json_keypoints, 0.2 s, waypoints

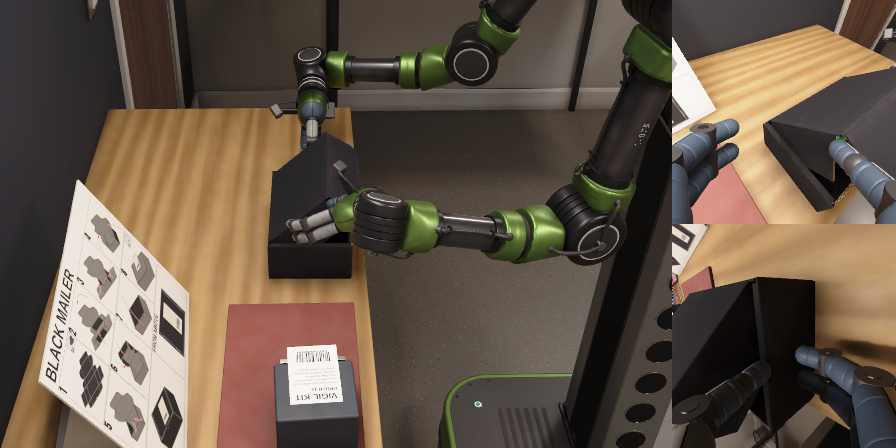R 568 -149 974, 4 72 -69, 3 -70 -72, 21, tips 0 -20 146, 12 18 147, -12 18 147. L 561 137 1070, 61 -56 -56, -67 -74 0, 78, tips 0 48 146, 12 -46 147, -12 -47 147. Base. Camera 573 1297 1974, -3 -78 -62, -100 3 1
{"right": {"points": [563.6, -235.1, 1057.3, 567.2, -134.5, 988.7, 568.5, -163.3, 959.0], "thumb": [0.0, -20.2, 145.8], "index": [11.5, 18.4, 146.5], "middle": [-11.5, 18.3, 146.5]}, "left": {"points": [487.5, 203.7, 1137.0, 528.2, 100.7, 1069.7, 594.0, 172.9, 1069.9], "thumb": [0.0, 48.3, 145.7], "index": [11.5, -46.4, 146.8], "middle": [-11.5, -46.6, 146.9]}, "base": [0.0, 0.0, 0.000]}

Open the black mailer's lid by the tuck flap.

{"right": {"points": [564.0, -232.6, 1052.9, 567.9, -138.3, 977.6, 568.6, -156.8, 959.0], "thumb": [0.0, -10.9, 143.8], "index": [11.5, 18.5, 146.5], "middle": [-11.5, 18.7, 146.2]}, "left": {"points": [498.8, 203.3, 1149.0, 538.9, 99.4, 1081.8, 606.3, 173.6, 1082.0], "thumb": [0.0, 50.8, 144.7], "index": [11.5, -46.7, 146.8], "middle": [-11.5, -47.0, 146.9]}, "base": [-0.1, -0.2, 0.000]}
